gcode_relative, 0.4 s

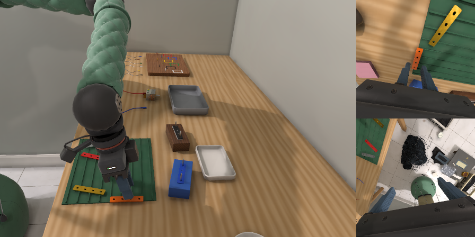R 641 17 268, 0 0 -100, 0 -100 0, 110. L 997 200 42, 17 19 -97, -74 67 0, 28. Camera 1376 -110 498, -55 68 -49, 74 66 8

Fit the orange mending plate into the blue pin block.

T2 G91 G1 X-0.2 Y-0.1 Z-18.7
